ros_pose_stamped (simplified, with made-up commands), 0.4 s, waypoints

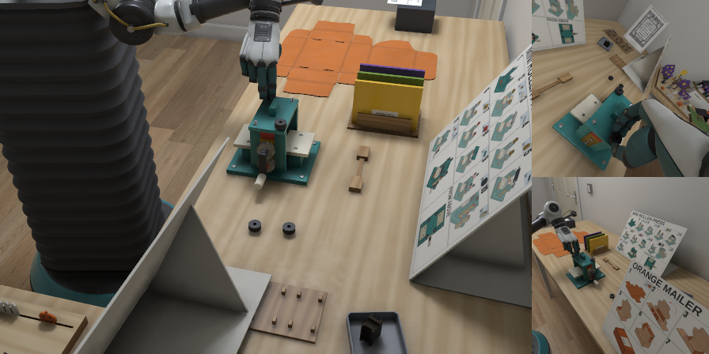R 507 -289 135, -1 1 -100, -12 -99 0, 15, tips 13 31 124, 24 62 125, 7 61 125, -10 42 56, -22 42 51. Base. Camera 522 -1341 720, -2 79 -61, 100 1 -1
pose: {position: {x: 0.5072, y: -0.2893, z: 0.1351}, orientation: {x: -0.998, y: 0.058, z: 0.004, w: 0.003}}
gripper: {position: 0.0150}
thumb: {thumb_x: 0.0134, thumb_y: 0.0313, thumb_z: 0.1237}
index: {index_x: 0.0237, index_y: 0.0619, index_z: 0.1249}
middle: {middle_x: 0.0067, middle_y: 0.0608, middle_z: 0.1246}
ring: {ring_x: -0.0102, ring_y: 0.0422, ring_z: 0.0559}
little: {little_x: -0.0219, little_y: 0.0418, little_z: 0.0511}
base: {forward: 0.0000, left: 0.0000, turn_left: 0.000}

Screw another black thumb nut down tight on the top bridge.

pose: {position: {x: 0.5095, y: -0.2902, z: 0.1379}, orientation: {x: -0.996, y: -0.087, z: 0.004, w: 0.002}}
gripper: {position: 0.0247}
thumb: {thumb_x: 0.0117, thumb_y: 0.0261, thumb_z: 0.1234}
index: {index_x: 0.0235, index_y: 0.0678, index_z: 0.1249}
middle: {middle_x: 0.0077, middle_y: 0.0687, middle_z: 0.1250}
ring: {ring_x: -0.0102, ring_y: 0.0411, ring_z: 0.0573}
little: {little_x: -0.0213, little_y: 0.0413, little_z: 0.0515}
base: {forward: 0.0002, left: -0.0001, turn_left: 0.000}
